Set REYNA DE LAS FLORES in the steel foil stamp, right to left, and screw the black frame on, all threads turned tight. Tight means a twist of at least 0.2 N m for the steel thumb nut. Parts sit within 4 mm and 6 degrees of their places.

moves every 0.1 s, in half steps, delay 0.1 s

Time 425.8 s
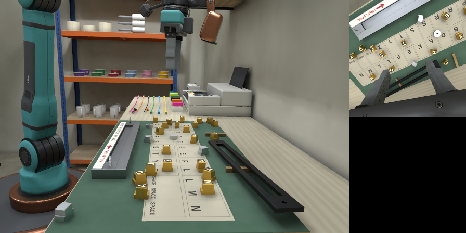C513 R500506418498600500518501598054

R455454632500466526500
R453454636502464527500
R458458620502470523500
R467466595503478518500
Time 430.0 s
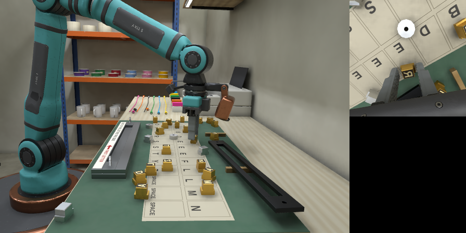C513 R517560439500600500529500596032

hold
hold
R499498502500502500468
hold
hold
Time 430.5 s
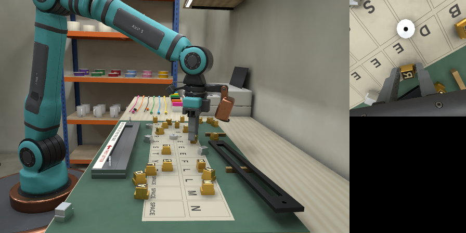C513 R517560439500600500530500596020

hold
R498492499
R498464499500502500500
R493432493501508498500
R463416468501526498500
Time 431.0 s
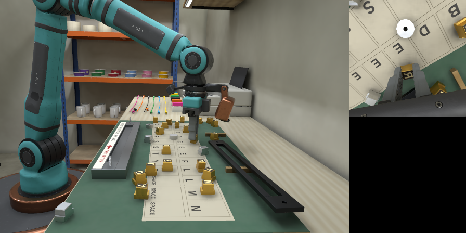C513 R517559439499600500530500595019

R428422434500546500500
R397446401500568500500
R380470383500580500500
R371488375499590502500
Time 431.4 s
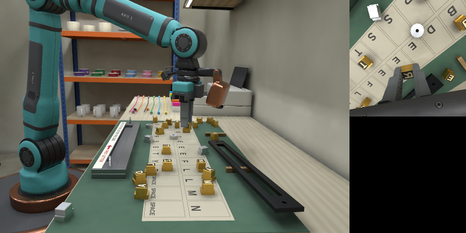C513 R509548431500600501548499587019

R365496372499596502500
R367498370499598502500
R367500370497596501500
R369506374499586502500
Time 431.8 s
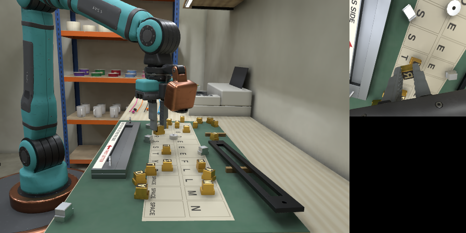C513 R486546409501600501588499548019

R380516383498576503500
R409532411498556503500
R444544442498536503500
R475538473
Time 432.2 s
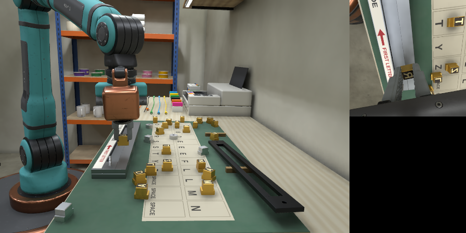C513 R469549392500600501599499510019

hold
hold
R497500501498502499500
hold
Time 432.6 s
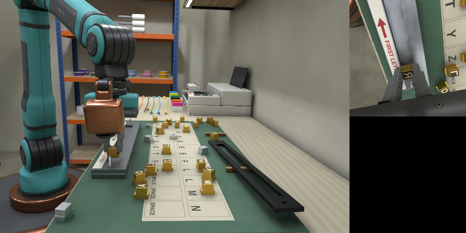C513 R467553390500600500600500506019

hold
R498504499
R499510497
R499516497
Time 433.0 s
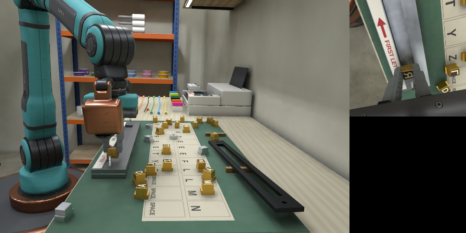C513 R467554389500600500600500505019

R499518497
R499514497
R498508496
hold
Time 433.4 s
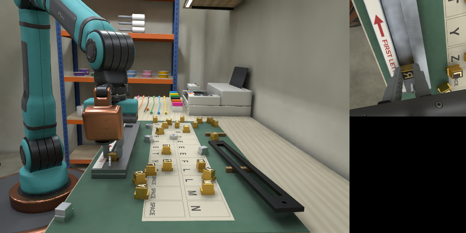C513 R467557389500600500600500505019

R498498499
R498498499500500500500
hold
hold
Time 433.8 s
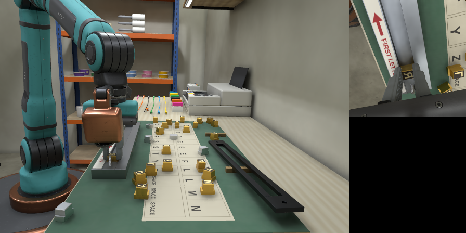C513 R467557388500600500600500505019

R499498502500500500513
hold
hold
hold
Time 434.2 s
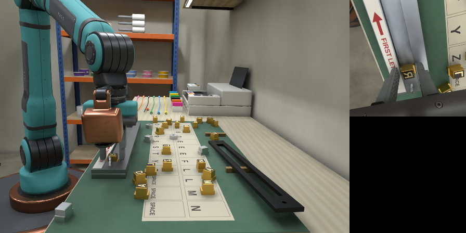C513 R467557388500600500600500505032

R500492504
R503470511498498499500
R507448526498494499500
R521446569500486500500
R534458613500478500500
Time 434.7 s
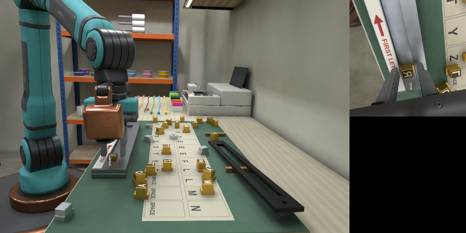C513 R467554389500600500600500506032

R546478646500468500500
R550490663500464500500
R551496668500460500500
R552498671500458500500
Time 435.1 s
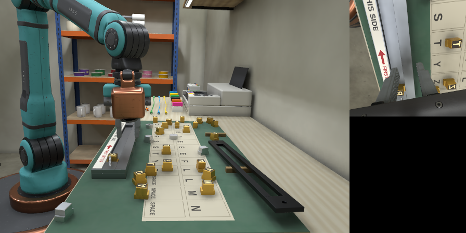C513 R474549408500600499598500520032

R553498672503458499500
R553498669503458499500
R550502665503462499500
R548504654501468498500
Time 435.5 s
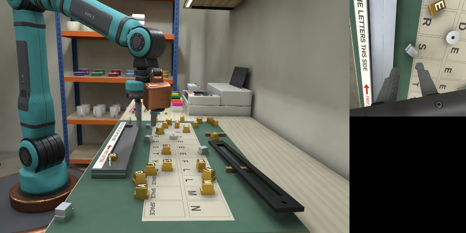C513 R482549434500600499591501541032

R538512625501478498500
R527518590501486498500
R515516552
R506510525
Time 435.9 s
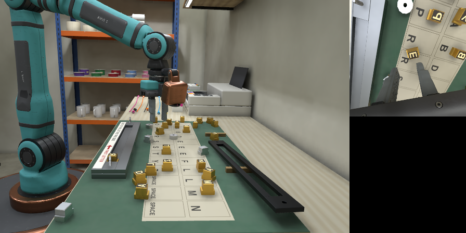C513 R489551455500600499584501554032

hold
hold
hold
R500516500
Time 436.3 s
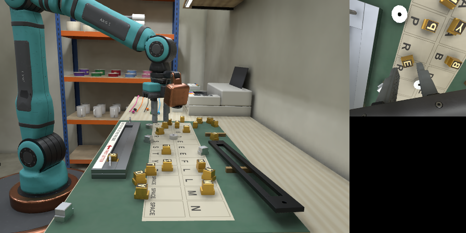C513 R490552458500600499583500555032

R500532500
R500544500
R500542500
R497530501
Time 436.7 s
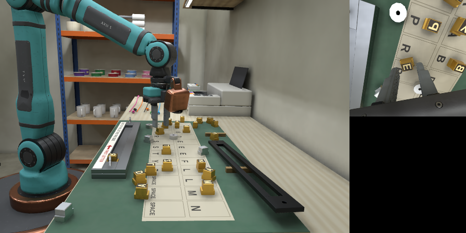C513 R491557458500600500583500555032

hold
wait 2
R500498500
hold
hold
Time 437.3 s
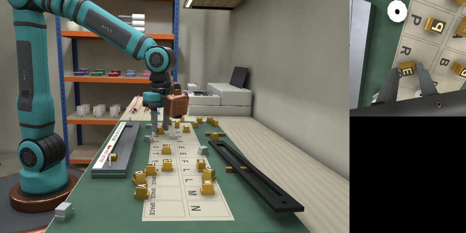C513 R490560458500600500583500555032

hold
R499498502500500500468
hold
hold
hold
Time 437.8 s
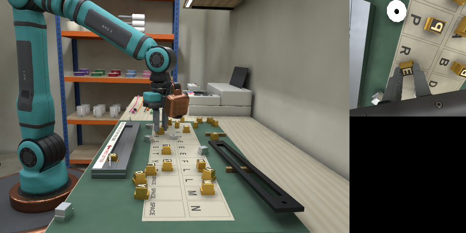C513 R491560458500600500583500555019

R497482501500498500500
R497452501500494500500
R491428480500474500500
R480418450500440500500
R469432417500408500500
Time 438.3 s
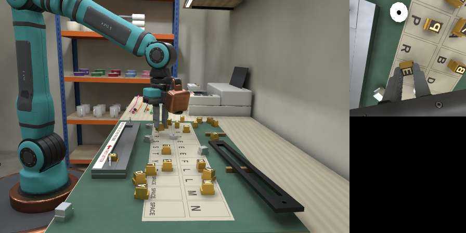C513 R490554457500600500579500561019

R462454399500388500500
R459476392499380502500
R459490392499376502500
R459496395499372502500
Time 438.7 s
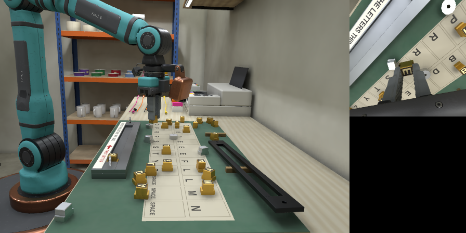C513 R485547444500600500541500591019

R460498397500372500500
R461498400500372500500
R461498400498372499500
R461498400498370499500
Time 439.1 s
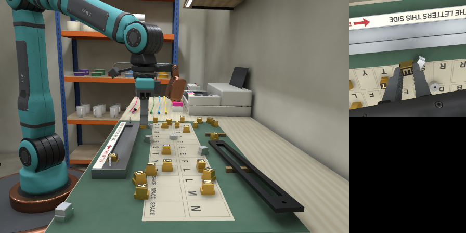C513 R478547426500600501465500594019

R458498396497370501500
R459498392499372502500
R456504385499374502500
R456514381499378502500
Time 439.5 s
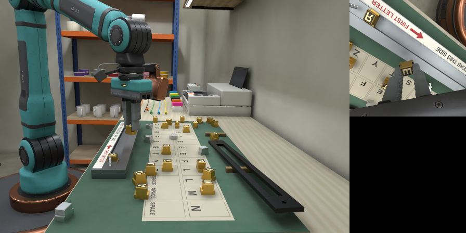C513 R472547409500600500413500549019

R464528402499400502500
R477540434497430501500
R490536468497462501500
hold
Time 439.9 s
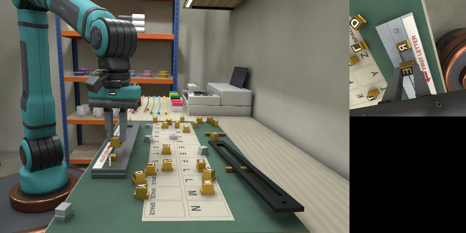C513 R467550395500600500400500503019

R498508499500494500500
hold
hold
hold
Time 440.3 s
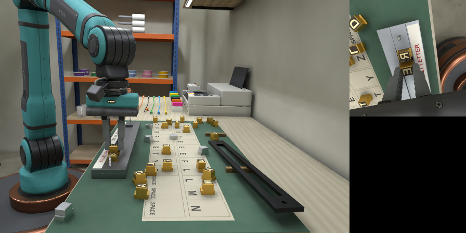C513 R466554394500600500400500495019

R499496502
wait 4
R499502502
R498508499
R499514497
R499518497
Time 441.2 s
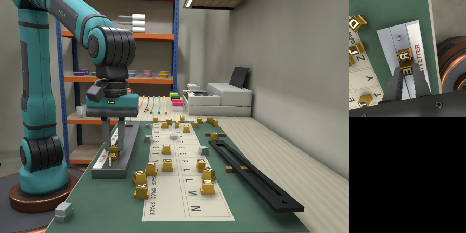C513 R467555393500600500400500495019

R499514497
R499508497
R499502497
hold
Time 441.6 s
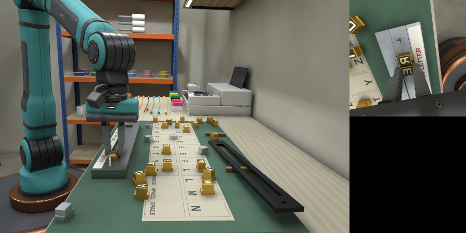C513 R467557393500600500400500495019

R498498499
hold
hold
R497498501498500499513
hold
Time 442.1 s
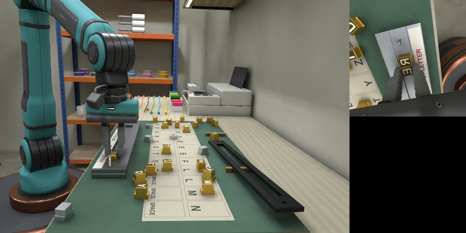C513 R467557392500600501400500495019

hold
R499498502
R501484506500502500500
R504458512500506500500
R517444541500518500500
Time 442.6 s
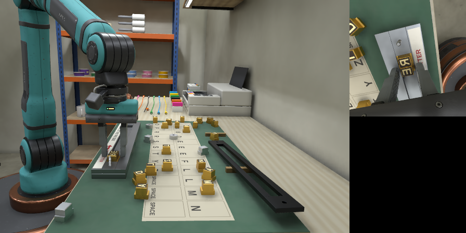C513 R467557392500600500400500495032

R534450585500536500500
R549466625500556500500
R559484647500572500500
R563492657500582500500
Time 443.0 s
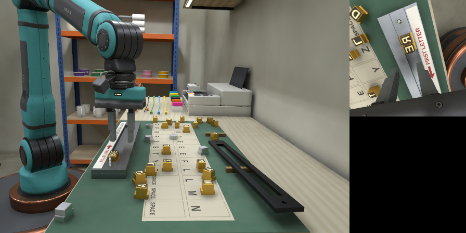C513 R471550402500600500401500511032

R565496661501590498500
R564498662501594498500
R564498662501596498500
R564498662501598498500
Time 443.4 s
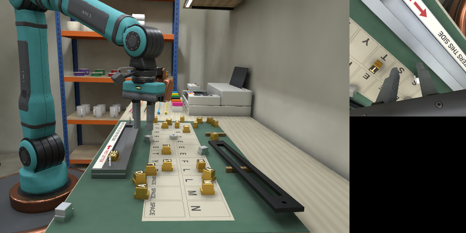C513 R483549429500600499420500559032

R565500661501598498500
R567500662501596498500
R565500661501590498500
R564500658501582498500
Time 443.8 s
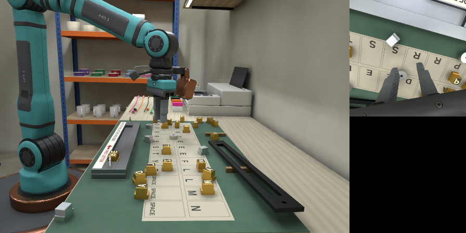C513 R492549451500600499454501589032

R560502653501574498500
R554508633501558498500
R541516601501540498500
R525518565503524499500
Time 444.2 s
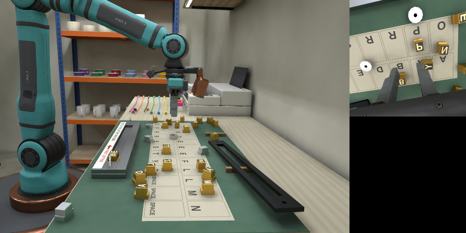C513 R502550474500600499494501600032

R512514533
hold
hold
hold
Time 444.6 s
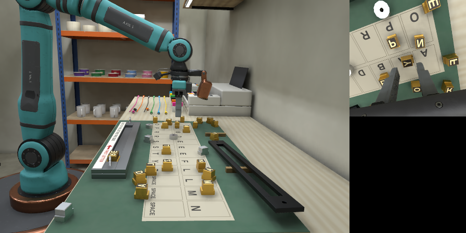C513 R506552482500600500505500600032

hold
hold
hold
R498500499
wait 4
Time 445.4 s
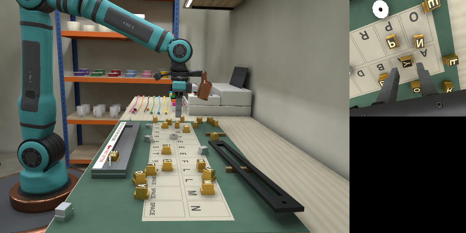C513 R506553482500600500505500600032

R498514499
R498532499
R498542499
R498542499
R498528499
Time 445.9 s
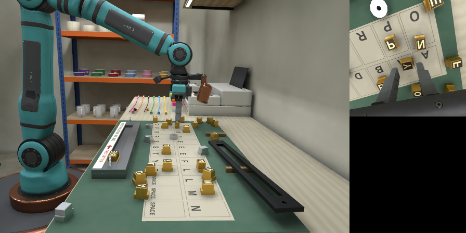C513 R506556482500600500505500600032

hold
hold
hold
hold
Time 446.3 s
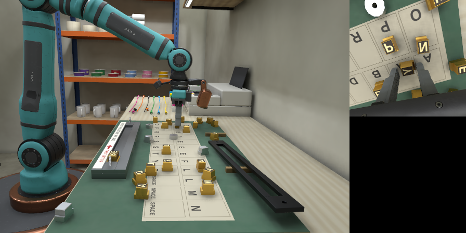C513 R506560482500600500505500600032

R499498502500502500468
hold
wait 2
R498482499501498498500
R498452499
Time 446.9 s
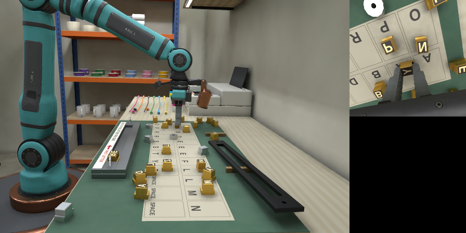C513 R506560482500600500506500600019

R488426478500486500500
R470416442498468499500
R452432399500446500500
R439456368500430500500
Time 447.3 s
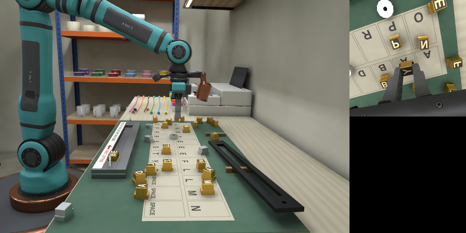C513 R504550478500600500496500600019

R429478350500418500500
R426492343497410501500
R422496341497404501500
R423498339497402501500
